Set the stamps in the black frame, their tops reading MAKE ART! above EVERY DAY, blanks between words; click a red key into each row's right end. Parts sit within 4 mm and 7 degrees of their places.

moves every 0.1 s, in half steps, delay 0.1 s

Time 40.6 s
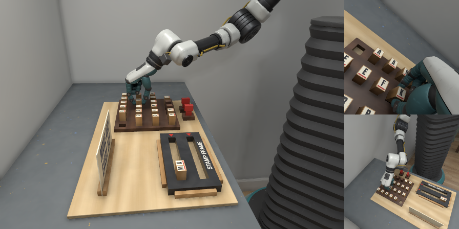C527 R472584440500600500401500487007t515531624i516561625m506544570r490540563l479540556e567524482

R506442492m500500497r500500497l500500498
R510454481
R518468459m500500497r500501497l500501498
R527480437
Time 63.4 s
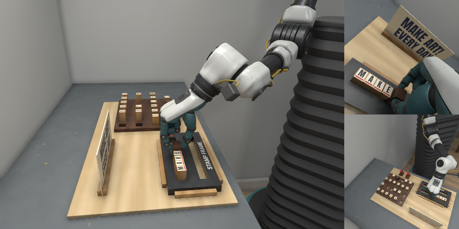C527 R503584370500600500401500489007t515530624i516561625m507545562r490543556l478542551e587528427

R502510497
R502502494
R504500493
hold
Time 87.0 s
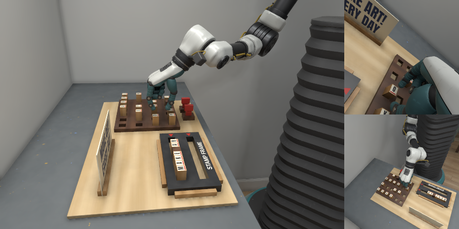C527 R491578417498600500401498487016t515525624i515569625m507543574r490540566l479539559e580534470

R474496593499500497500
R478498584499502497500
R480500571
R487502549501500498500
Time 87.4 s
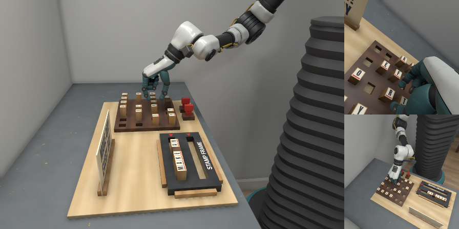C527 R486578436500600499401500488016t515525624i515569625m507543574r490540567l479539559e574527489

R493504529
R498504513
hold
hold
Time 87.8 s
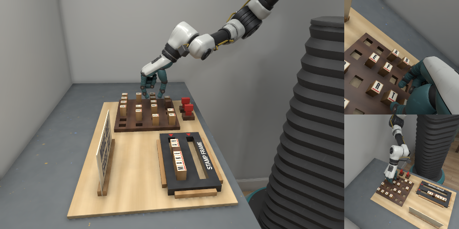C527 R485579442500600500401500487016t515525624i515569625m507543574r490540567l479539559e572523495

hold
hold
R501498498
R499498497
R501498496
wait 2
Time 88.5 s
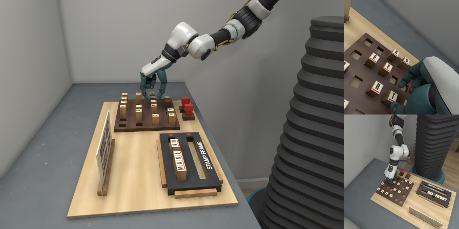C527 R484580442500600500401500487016t515525624i515569625m507543574r490540567l479539559e572523495

hold
R503504499
R503514499
R503522499
R500526500
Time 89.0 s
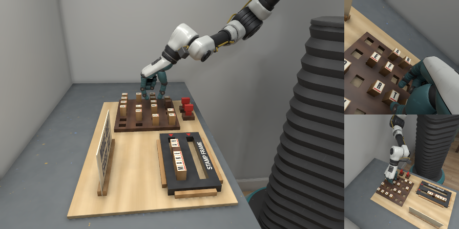C527 R485581442500600500401500487016t515525624i515569625m507543574r490540567l479539559e573524494

R501524498
R503516499
hold
hold
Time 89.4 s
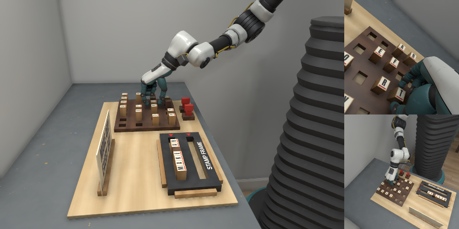C527 R485587442500600500401500487016t515525624i515569625m507543574r490540567l479539559e574526491

R501498498
hold
hold
Rt500504500i500495500
hold
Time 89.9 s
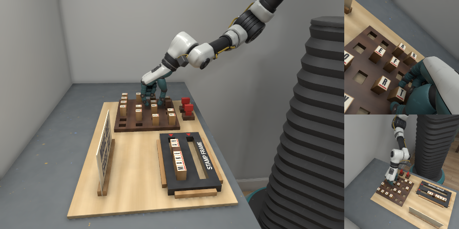C527 R484587442500600500401500487016t515525624i515569625m507543574r490540567l479539559e574526491

Ri500495500
Rt500503501i500496500
Rt500503501
Rt500499500
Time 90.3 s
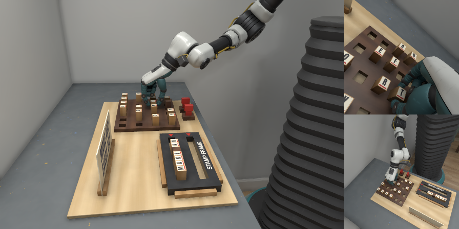C527 R484587442500600500401500487009t515529624i515563626m507543574r490540567l479539559e574526491

Rt500504498i501494498m500500499r500500499
Rt500508497i501490497m500500497r500500497l500500497
R503494499t500510497
R503484499t501510497i501491497m500500497r500500497
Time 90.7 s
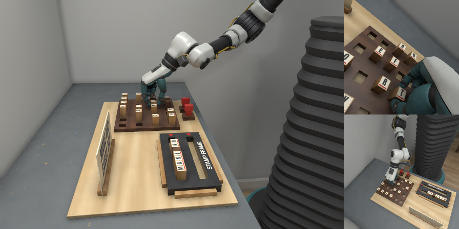C527 R484587442500600500401500487007t515530624i516561625m507543573r490540565l479539559e574526491

R501470498t501511497i501490497m500500497r500500497l501500498
R501454498i502490497m500500497r500500497l501501498
R501442498m500500497r500500497l501501498
R506444492m500500497r500500497l500500498
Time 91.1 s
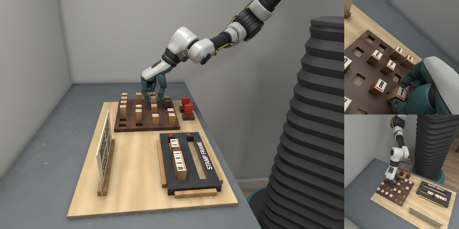C527 R484582442500600500401500487006t515530624i516561625m507544569r490540562l479540555e573524494

R506452480
R513468458m500500497r500501497l500500498
R519482438
R524492420
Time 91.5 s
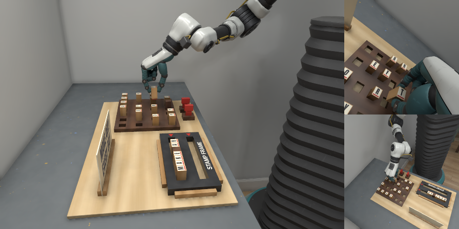C527 R486572438500600500401500488006t515530624i516561625m507544566r490540559l479540553e571522494

R526496409t502510498m500501498r499501499l500501499
R530498404
R530498404
R528496406r500502499l500501499
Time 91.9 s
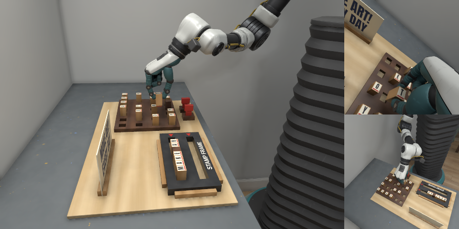C527 R491572420500600500401500488007t516530624i516561625m507545563r490541557l479541552e576531476

R530496407
R530498407
R529498409
R524504420
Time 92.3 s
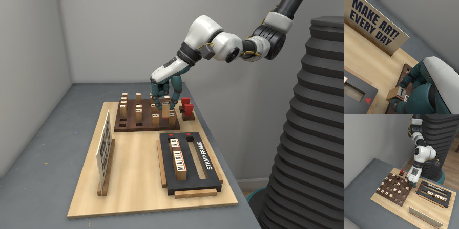C527 R497572400500600500401500488007t516531624i516561625m507545563r490543556l478542551e582535455

R521512435
R515524455
R512530472
R507530486
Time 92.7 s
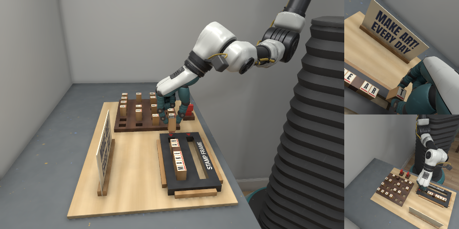C527 R501575386500600500401500487007t516531624i516561625m507545563r490543556l478542551e586534441

R504526493
R504514498
hold
hold
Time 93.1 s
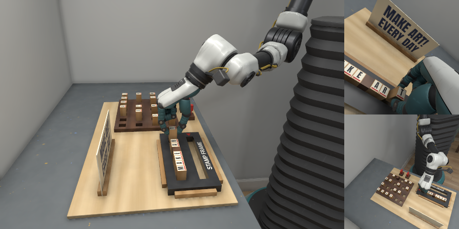C527 R501581384500600500401500487007t516531624i516561625m507545563r490543556l478542551e587533439

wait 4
R501496503
hold
hold
R504496501
